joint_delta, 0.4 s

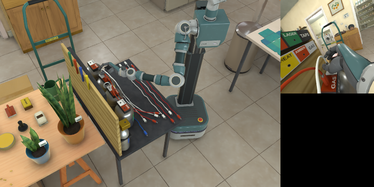R joints 45 6 109 98 27 1 -8, 129 -733 943, 17 -93 -32, -90 -28 33, 22, tips 15 28 124, 23 65 125, 6 65 125, -10 40 66, -22 39 59. Torso joints 736. Base. Camera 1500 -564 2334, -64 5 -77, 7 100 1

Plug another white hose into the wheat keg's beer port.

R504491497505499506499488t500506500i500494500m500493500r500500500l501500500 B500500500
